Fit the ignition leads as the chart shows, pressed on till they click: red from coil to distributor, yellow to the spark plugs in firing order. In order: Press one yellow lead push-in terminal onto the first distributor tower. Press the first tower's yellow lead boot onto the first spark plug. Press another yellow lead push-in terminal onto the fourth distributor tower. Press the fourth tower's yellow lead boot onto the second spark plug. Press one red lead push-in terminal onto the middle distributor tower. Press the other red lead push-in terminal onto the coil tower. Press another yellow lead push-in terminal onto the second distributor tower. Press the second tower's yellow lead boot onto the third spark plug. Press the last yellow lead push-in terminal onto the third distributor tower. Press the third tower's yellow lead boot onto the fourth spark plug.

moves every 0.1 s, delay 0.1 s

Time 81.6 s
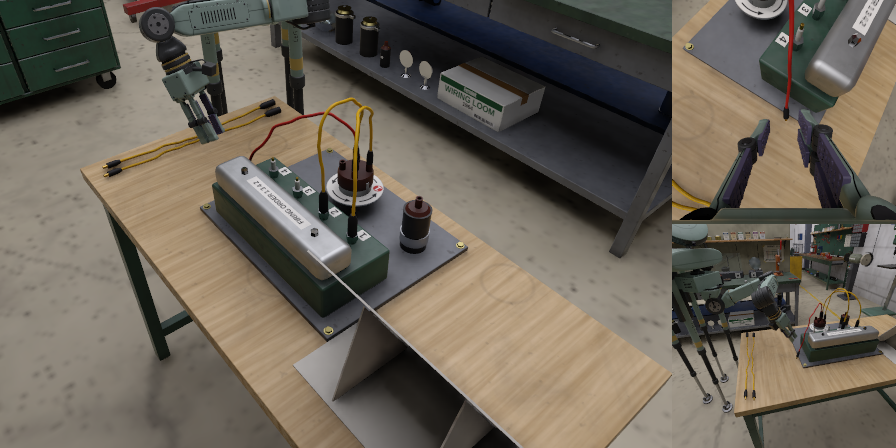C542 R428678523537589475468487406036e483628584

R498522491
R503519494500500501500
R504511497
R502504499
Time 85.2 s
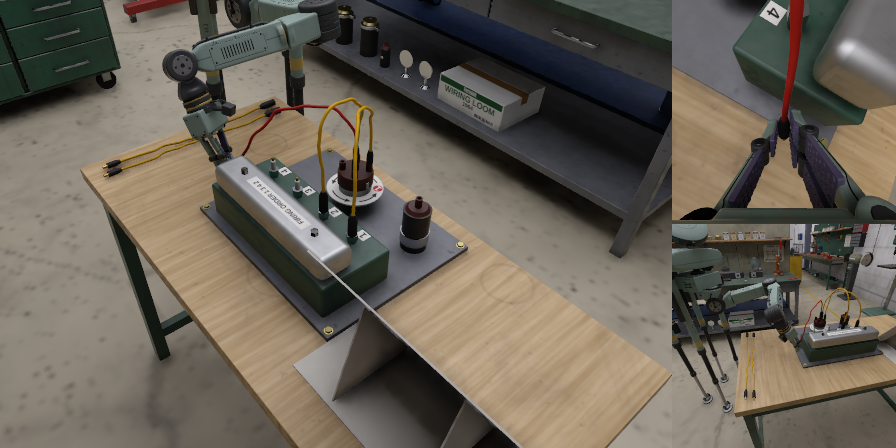C542 R440692518538588470461486409014e492634588

R520456515500506495500e515475522
R527462517499506495500e520478527
R536471518499507495500e526483534
R543477520499507495500e530487540
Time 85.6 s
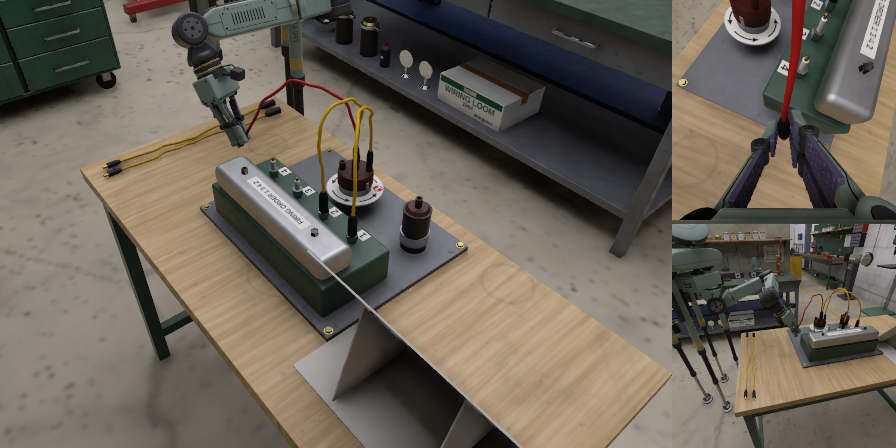C542 R451676525540584465451487414014e500625599

R547483521499507495500e532493544
R549485522499507495500e532496548
R550487522499507495500e530499551
R551487522498507495500e528503554
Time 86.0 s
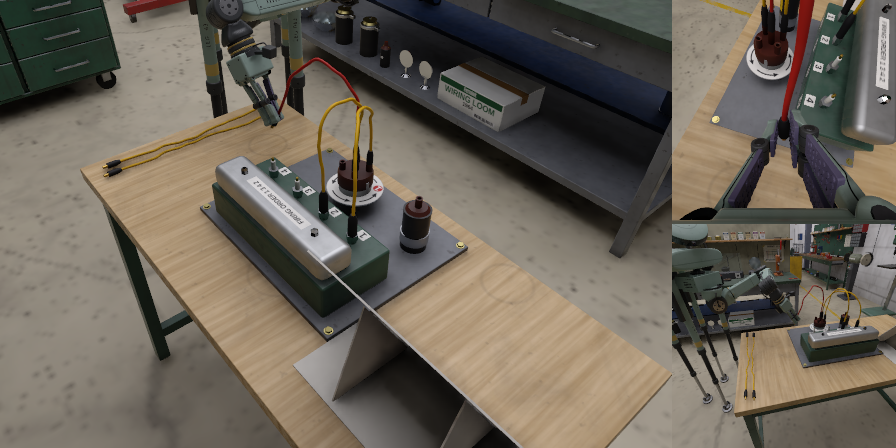C542 R471669534542581459442490420014e513623619

R550487521498507495500e524504555
R551487520498507495500e521507556
R551489515498507496500e517511553
R552491509498507496500e514514548
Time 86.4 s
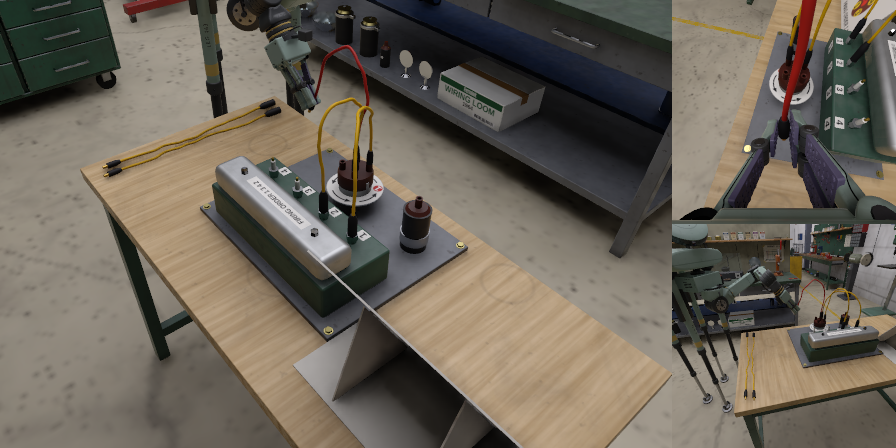C542 R491664542542577452433491426014e522626641

R553493500497507495500e510515538
R553494492497507495500e508516529
R551497485497507496500e506517519
R553498481497507496500e505517514
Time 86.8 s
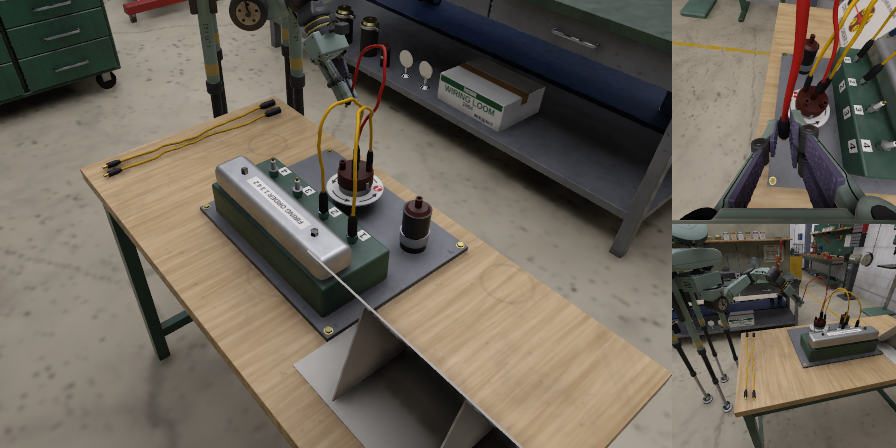C542 R516662539541572444424493435014e526633654

R553499479496507496500e504516509
R552498478496507495500
R549498476496508495500
R546499472496508496500
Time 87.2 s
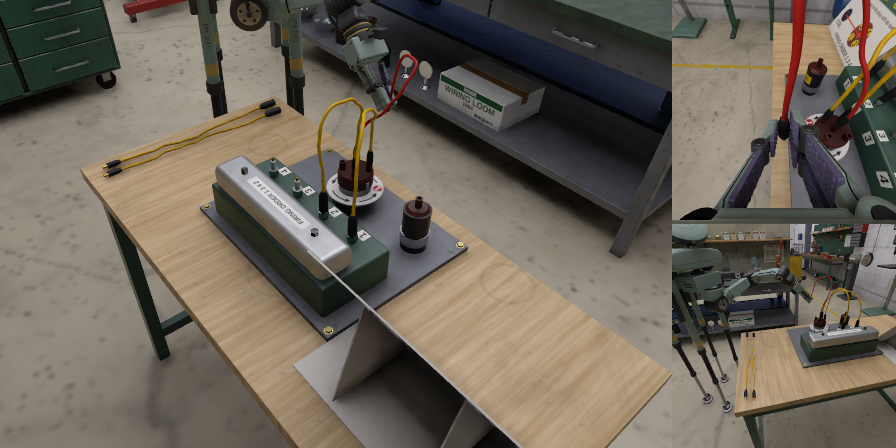C542 R534661531540568438418495443014e527639656

R538501466495507496500
R532501458495507496500
R523502451496508496500e498510466
R517502447496508497500e495507460
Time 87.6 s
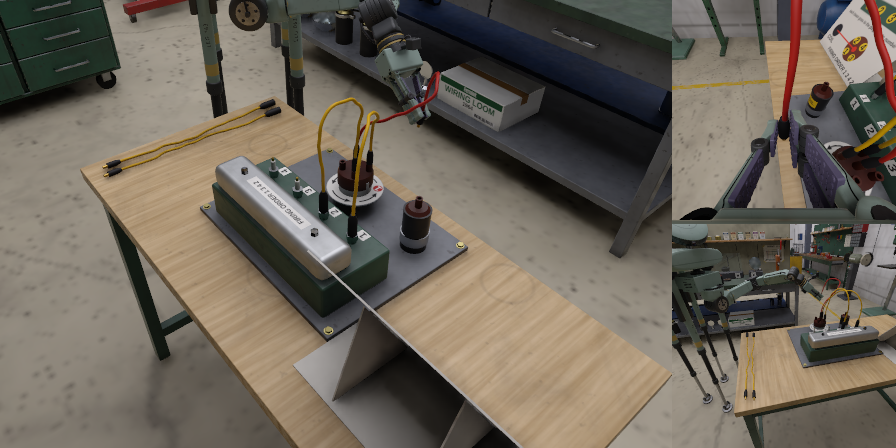C542 R549661515535562430412497452014e527645646

R511502445495507496500e493507457
R506500446495507496500e490507457
R497496448495508497500e488504458
R488494450495508497500
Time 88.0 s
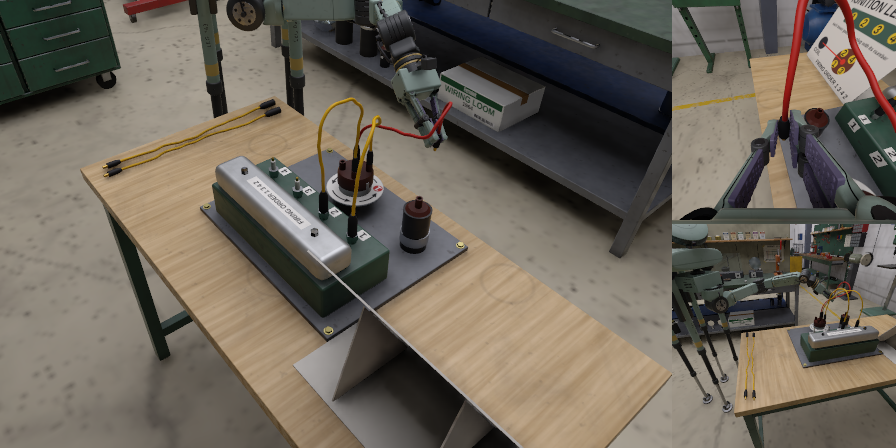C542 R552662494530557423407498462014e524647628

R479493454495507497500
R474496460496506498500
R477503467496505499500
R484512476497503499500
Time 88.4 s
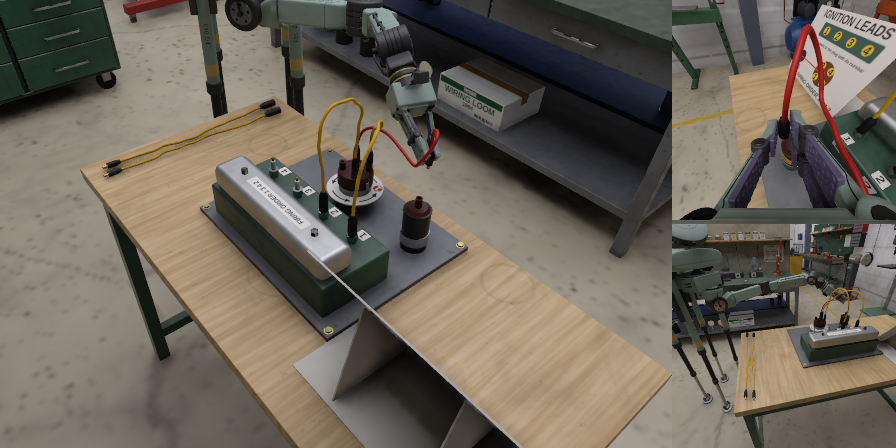C542 R544660478525552418404500471014e518649615

R492520484498502499500
R497523491
R499520496
R499514498
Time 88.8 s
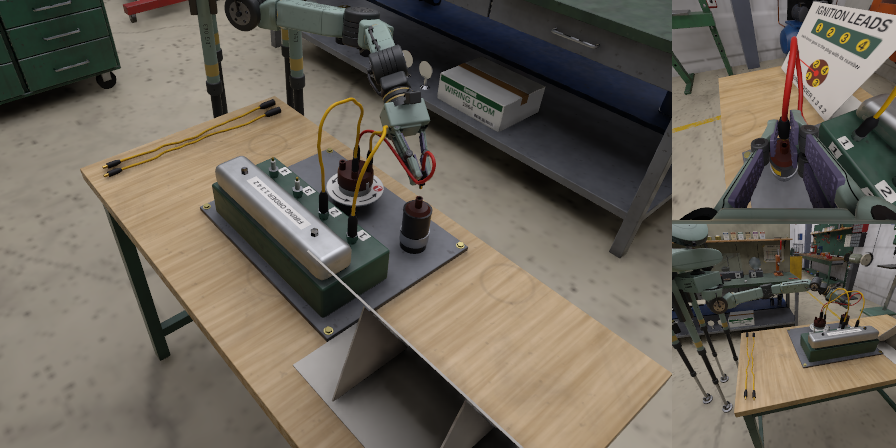C542 R542669473524550417404500473014e517654612

R499506499
hold
hold
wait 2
R500503500
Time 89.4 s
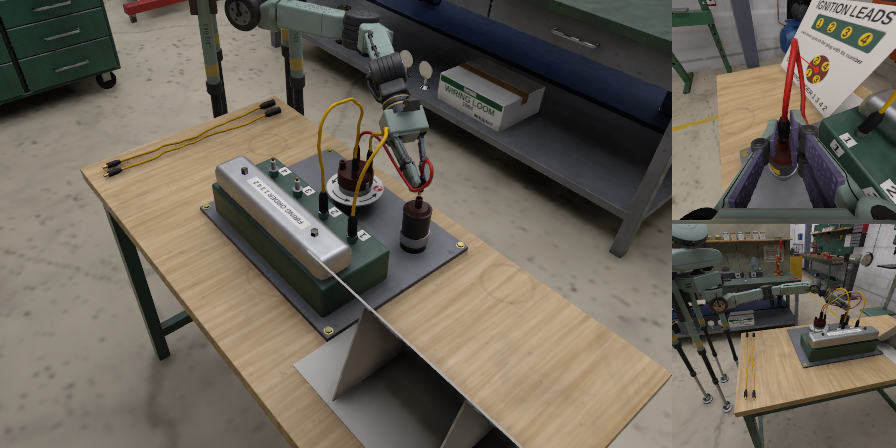C542 R542670473524550417404500473014e517655612

R500505500501500500500
R500508500
R500509499
R500513499501500500500e500502500
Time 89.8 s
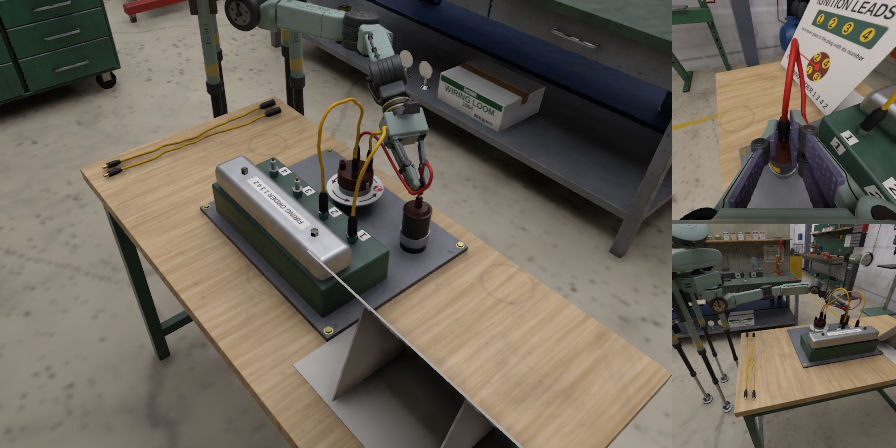C542 R542673473524551417404500473014e517656612

R500516499
R500519499502500501500
R500520499503500501500
R500520499
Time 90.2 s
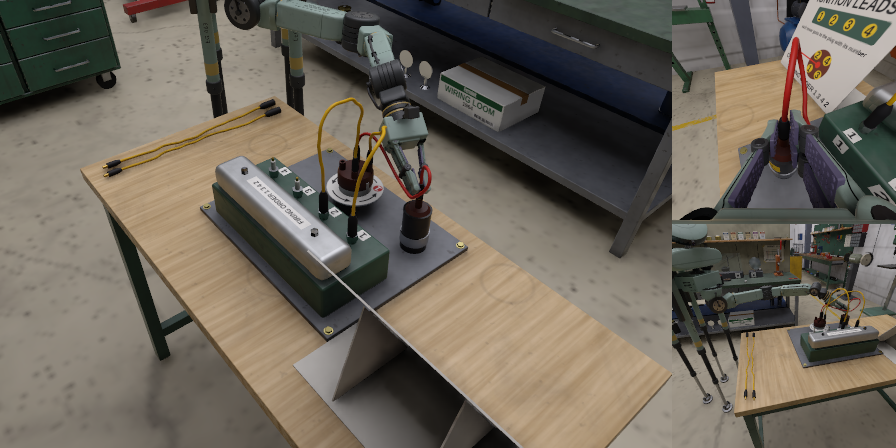C542 R542675473523551417404500473014e517657612

R500515499
R500511500502500501500
R499506500501500500500
R499505500500500500500
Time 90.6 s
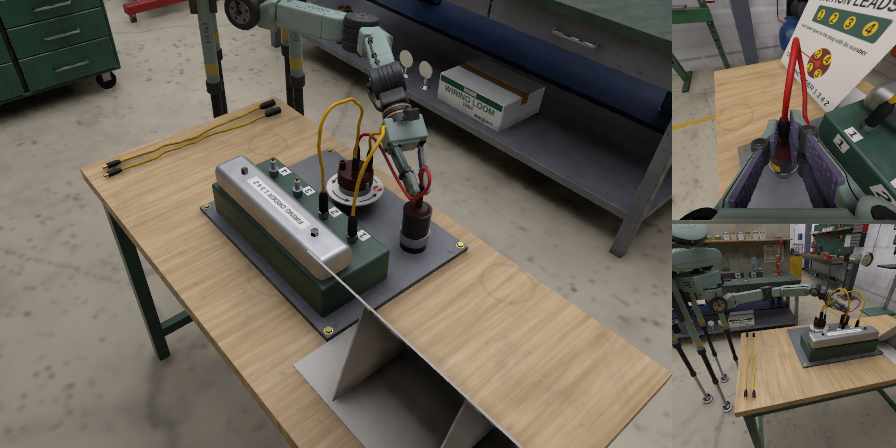C542 R542675473523551417404500473014e517657612

hold
hold
hold
R499504500501500501510
R499502500501500501509
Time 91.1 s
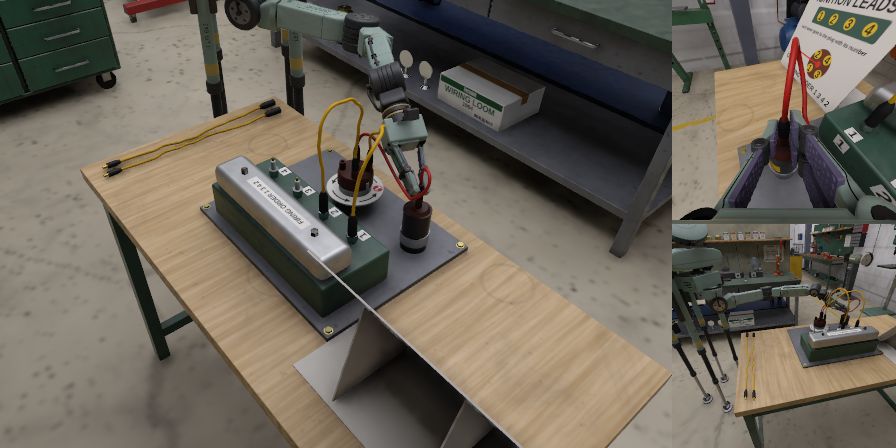C542 R542675473523550417404500473014e517657613

R499502500501500500500
hold
hold
hold
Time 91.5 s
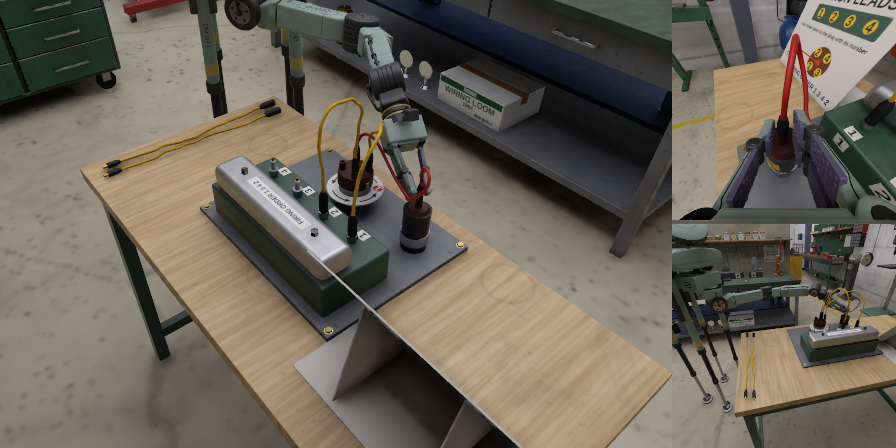C542 R542676473523551417404500473023e517657612

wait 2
R499496505
R499491512500500500507
R501487521
R504486528
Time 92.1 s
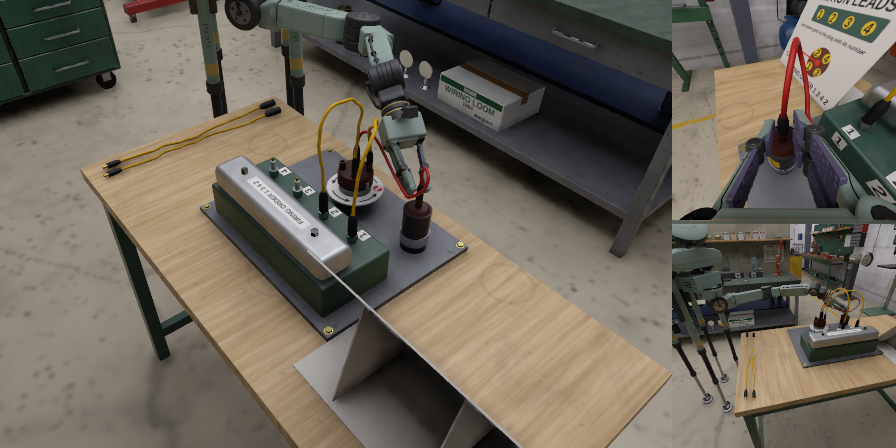C542 R542674476523551417404500473027e519656617

R508486534500499500500e514492533
R510487537501498500506
R510489543504495501500
R507489545505492502500
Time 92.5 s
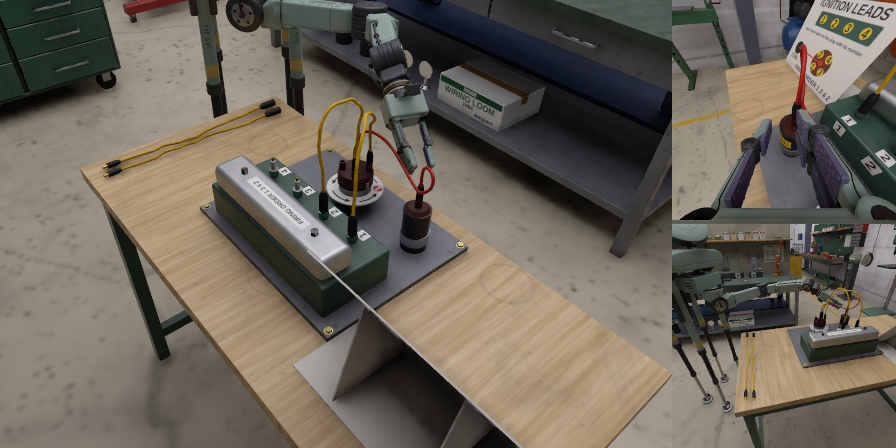C542 R545668490525552418404500471036e525653631

R505490548506490503500
R503490549507489503500e506480532
R503491549508489504500e503477529
R503491548508489504500
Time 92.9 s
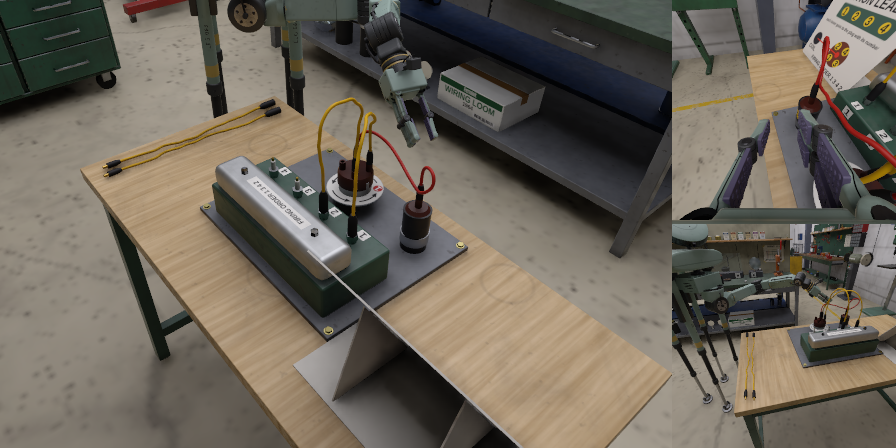C542 R546664510534559427409500458036e527645645

R502494541507491504500
R502494531505493503500
R501496519503495502500
hold
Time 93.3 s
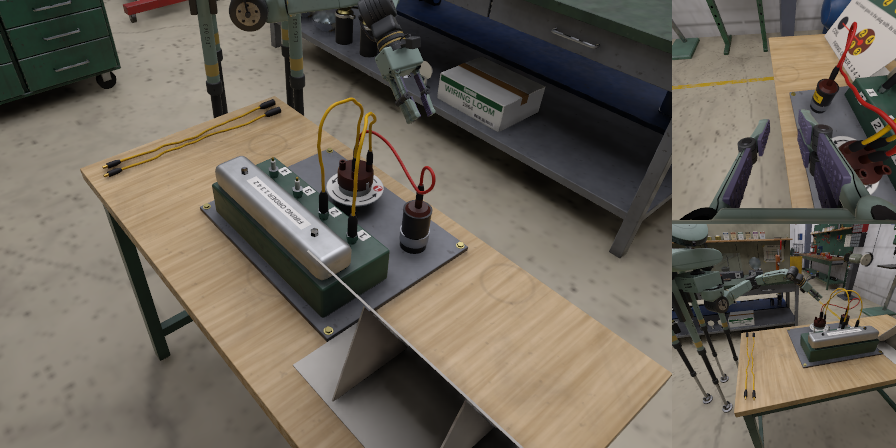C542 R547661526539566436415500447036e527641653

hold
hold
hold
R490500505502497501500
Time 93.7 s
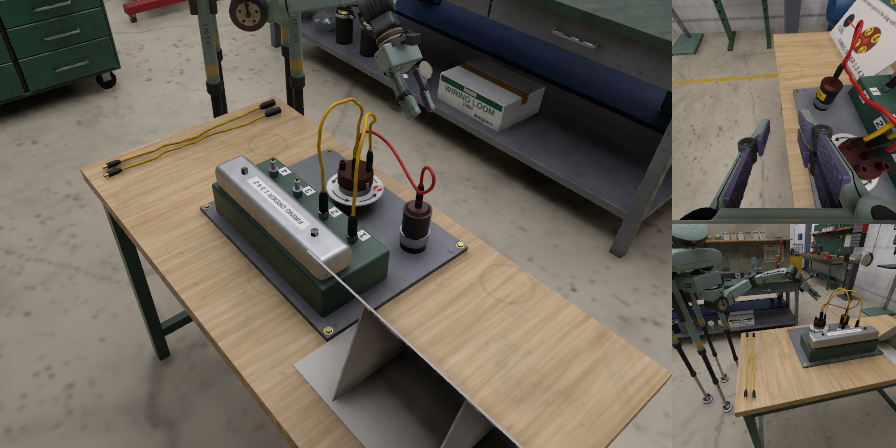C542 R547661526540567437416500446036e527641653

R479500511504494502500
R466498517505491503500
R459498522506489505500e495478497
R452499525507487506500e493474494
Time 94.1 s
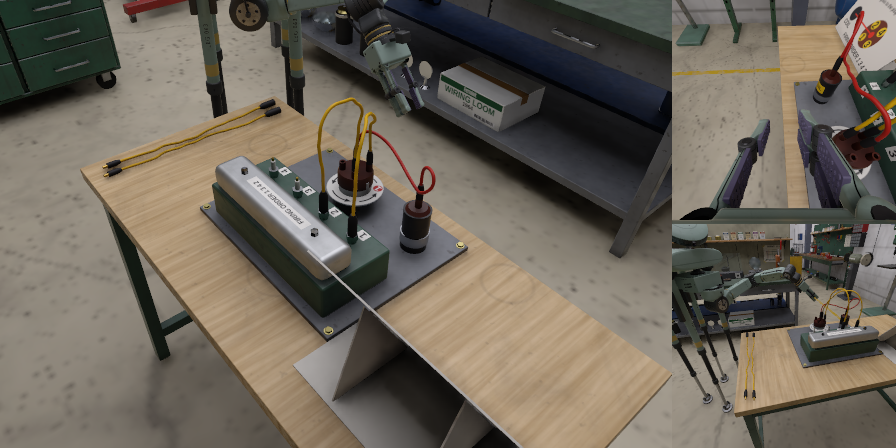C542 R537660531543571445421500438036e526635652

R451499526507486507500e492475490
R449499526507486507500
R449498526507486508500
R448498526507486508500e491480483
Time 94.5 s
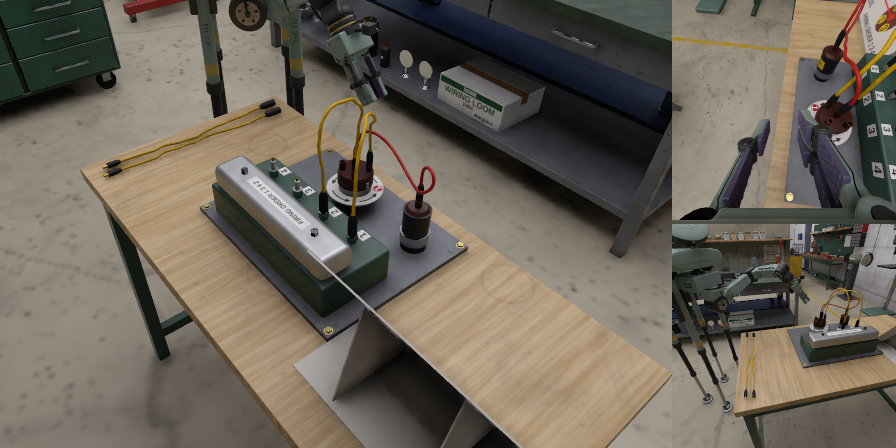C542 R517660542545579460434499425036e523626648

R448499526507486508500e490481482
R448500524507486509500e490483480
R447501521506486510500e489486476
R447503513505486509500e488487471
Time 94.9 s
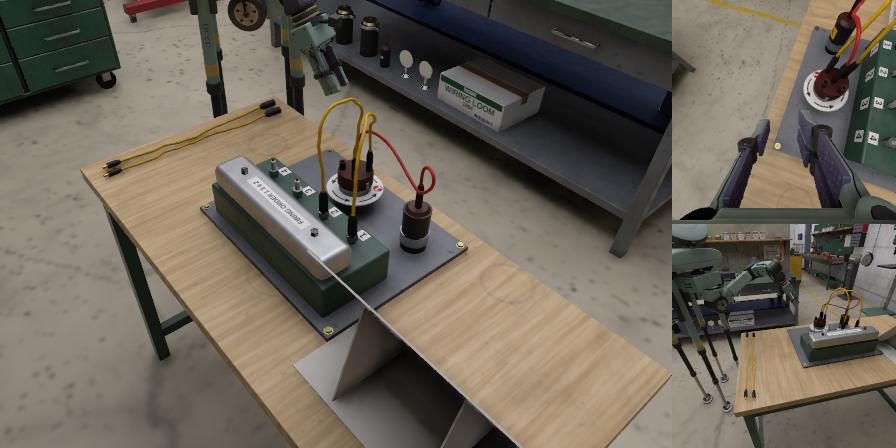C542 R496659552542587475451499413036e519619640

R446507507505486509500e485490465
R445511499505486510500e483493460
R445512494504486510500e482496459
R444513492503486510500e481497459
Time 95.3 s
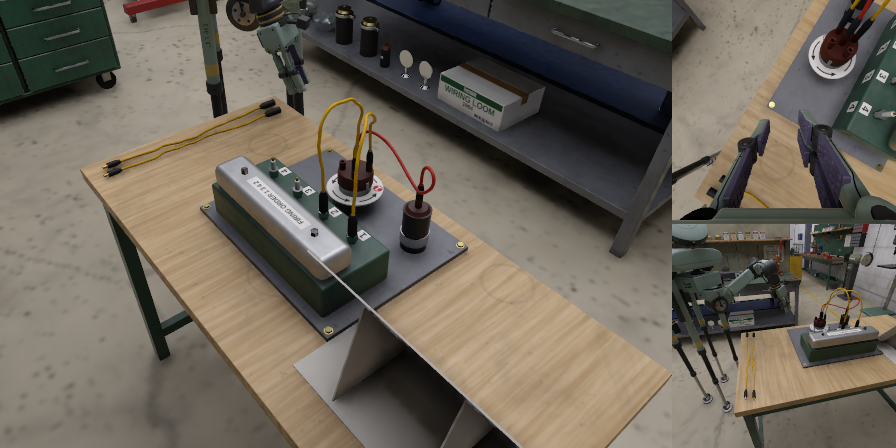C542 R473663554534593488469500405036e512616625

R444513491502486510500e480500461
R444513491502486510500e479502463
R444514491501487510500e479504465
R444513491500487510500e479505468
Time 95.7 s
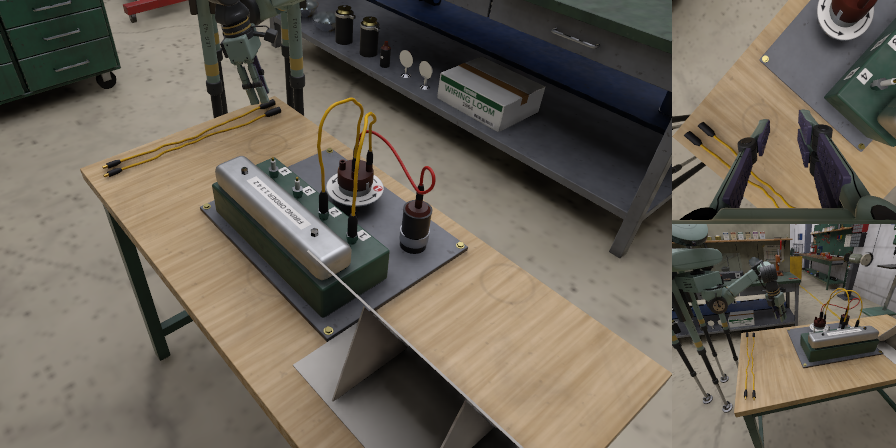C542 R450668551523597497489500401036e503616609

R444513491500486511500
R444513490500486511500e481522465
R444514490499486511500
R445514491498487510500
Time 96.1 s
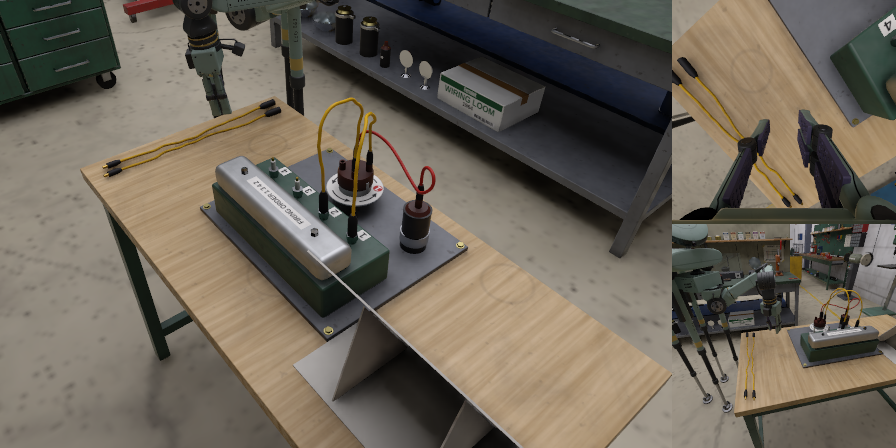C542 R427673547509600501508500400036e495623595

R445513491498487510500
R445512491498487510500e477507479
R446513490497486510500e476505481
R445513490496486510500e475507481
